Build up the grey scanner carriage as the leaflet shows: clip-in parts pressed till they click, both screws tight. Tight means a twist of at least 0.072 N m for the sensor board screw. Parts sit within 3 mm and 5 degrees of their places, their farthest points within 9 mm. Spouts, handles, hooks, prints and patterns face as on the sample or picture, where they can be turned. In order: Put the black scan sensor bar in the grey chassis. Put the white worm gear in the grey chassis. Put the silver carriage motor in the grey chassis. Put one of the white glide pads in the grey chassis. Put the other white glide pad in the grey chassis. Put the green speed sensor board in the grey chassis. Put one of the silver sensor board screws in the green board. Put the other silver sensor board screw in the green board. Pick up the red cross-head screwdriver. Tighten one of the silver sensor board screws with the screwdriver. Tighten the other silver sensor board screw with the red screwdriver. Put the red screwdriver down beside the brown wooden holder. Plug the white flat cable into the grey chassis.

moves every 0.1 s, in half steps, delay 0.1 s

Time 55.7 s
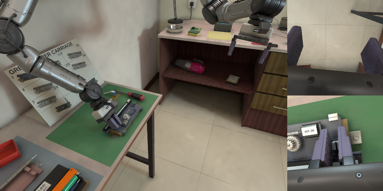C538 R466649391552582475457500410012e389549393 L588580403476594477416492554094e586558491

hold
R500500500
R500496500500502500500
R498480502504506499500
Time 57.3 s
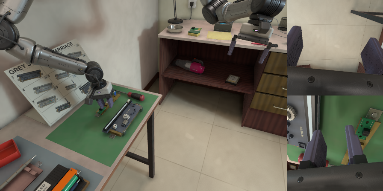C538 R451642418515599498403515517032e380549401 L588580403476594477416492554094e586558491

R466502561518578528500
R466502563514578530500
R468504561510578533500
R468504561509578535500e500522548
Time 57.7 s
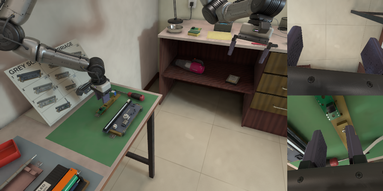C538 R444642431497600509427492568032e378553411 L588580403476594477416492554094e586558491

R468504561505578538500e501520550
R465504559499576538500
R468504561495574541500
R468506563492572543500
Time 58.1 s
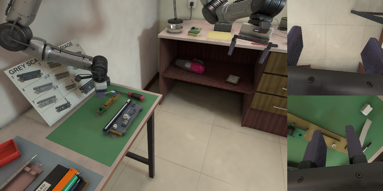C538 R437643444479596520479476595032e378557422 L588580403476594477416492554094e586558491

R468506561490570544500
R469508556488566544500
R472510548487558540500
R481512537486544532500
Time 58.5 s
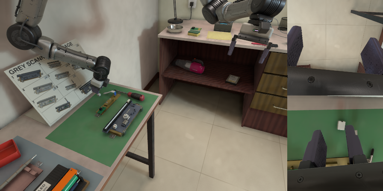C538 R430644457462588529536485592032e379561436 L588580403476594477416492554094e586558491

R487512524489530524500
R493508511494516513500
R498502502
hold
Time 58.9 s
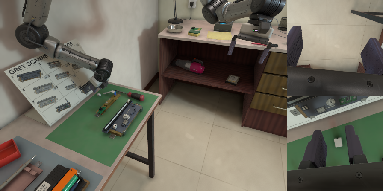C538 R427647463454582534559500581032e381563444 L588580403476594477416492554094e586558491

hold
R500500500500500500487
hold
hold
hold
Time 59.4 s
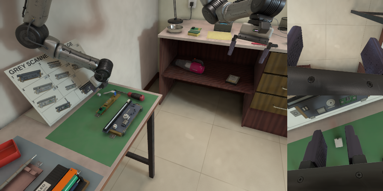C538 R427647463454582533559500581027e381563444 L588580403476594477416492554094e586558491

hold
hold
R502504500
R502520500502496500500
R502536500502492500500
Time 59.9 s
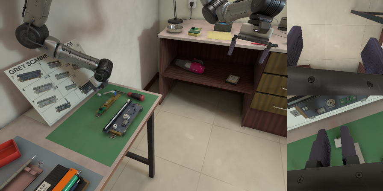C538 R427647463454582533559500581019e381563444 L588580403476594477416492554094e586558491

R500540500
R500536500
R500522500
hold
